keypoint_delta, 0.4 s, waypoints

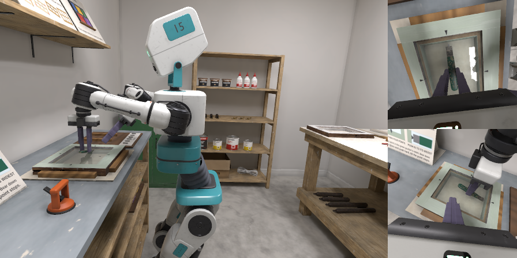R -395 288 1025, -63 74 -24, -36 0 93, 0. L -506 350 1065, 0 100 1, 100 0 4, 22. Base. Camera 412, 1 21 98, 100 -4 0

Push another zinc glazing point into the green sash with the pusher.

R499500500502500500502500500 L499501508479500498523500499 B500500501
